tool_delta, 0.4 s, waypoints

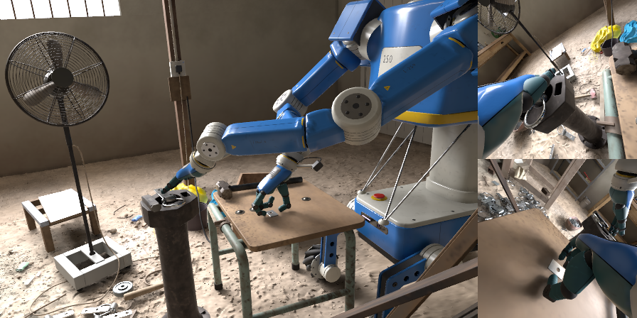R 64 446 940, 0 100 0, -93 0 -38, 23, tips 16 20 106, 16 73 107, 6 43 74. L -149 383 921, 0 99 10, 83 5 -55, 27, tips 55 -104 74, 26 -141 100, 5 -151 106. Base. Camera 806, -2 28 96, 100 7 0

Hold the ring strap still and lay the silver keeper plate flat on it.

R500499503500500500499t500500500i500500500m500500500 L500500502500500499501t500500500i500498497m500496494 B500500500
